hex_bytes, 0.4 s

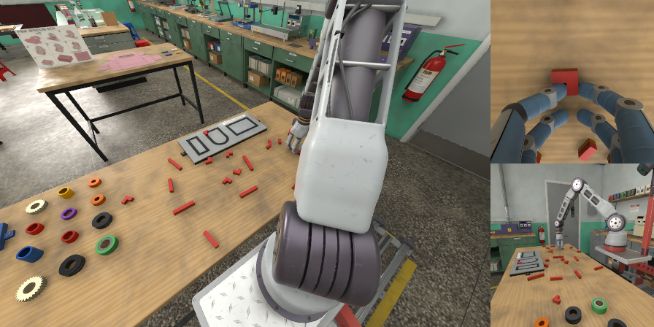R 239 556 612, -2 100 2, -83 -1 -56, 11, tips 18 -13 147, 18 14 147, -18 13 147, -18 -12 147. Base. Head -36 47. Camera 574, 0 74 68, 100 0 0

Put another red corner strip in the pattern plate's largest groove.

800800800800800800EC38007E280180080D8018007CA801800836801800800800800800
